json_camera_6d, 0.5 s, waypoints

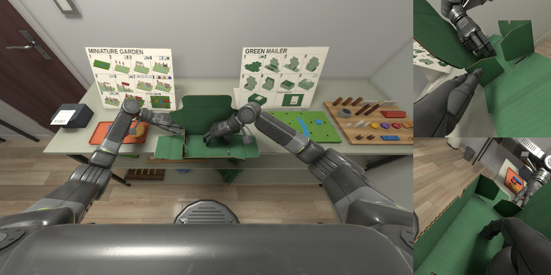R 52 27 659, -1 54 84, -100 0 -1, 82, tips 15 -1 124, 24 94 126, 6 98 124, -10 41 65, -21 39 58. L -174 -23 715, 26 52 81, -97 18 19, 30, tips 56 -104 74, 26 -144 97, 4 -153 102, -18 -145 97, -40 -123 86. Base. Head 0 55. Camera 1383, 0 -55 -84
{"right": {"position": [0.052, 0.027, 0.659], "rotation": [0.007, 0.842, -0.540, -1.000, 0.002, -0.010], "gripper": 0.082, "thumb": [0.015, -0.001, 0.124], "index": [0.024, 0.094, 0.126], "middle": [0.006, 0.098, 0.124], "ring": [-0.010, 0.041, 0.065], "little": [-0.021, 0.039, 0.058]}, "left": {"position": [-0.174, -0.023, 0.715], "rotation": [0.043, 0.835, -0.549, -0.966, 0.175, 0.191], "gripper": 0.030, "thumb": [0.056, -0.104, 0.074], "index": [0.026, -0.144, 0.097], "middle": [0.004, -0.153, 0.102], "ring": [-0.018, -0.145, 0.097], "little": [-0.040, -0.123, 0.086]}, "base": [0.000, 0.000, 0.000], "head": [-0.001, 0.960]}

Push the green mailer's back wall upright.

{"right": {"position": [0.056, 0.037, 0.670], "rotation": [0.001, 0.838, -0.546, -1.000, 0.013, 0.018], "gripper": 0.082, "thumb": [0.015, -0.001, 0.124], "index": [0.023, 0.096, 0.125], "middle": [0.006, 0.095, 0.125], "ring": [-0.010, 0.041, 0.065], "little": [-0.021, 0.039, 0.058]}, "left": {"position": [-0.174, -0.026, 0.720], "rotation": [0.039, 0.834, -0.550, -0.965, 0.174, 0.194], "gripper": 0.030, "thumb": [0.056, -0.104, 0.074], "index": [0.027, -0.144, 0.096], "middle": [0.004, -0.153, 0.102], "ring": [-0.018, -0.145, 0.097], "little": [-0.040, -0.123, 0.086]}, "base": [0.000, 0.000, 0.000], "head": [0.000, 0.959]}
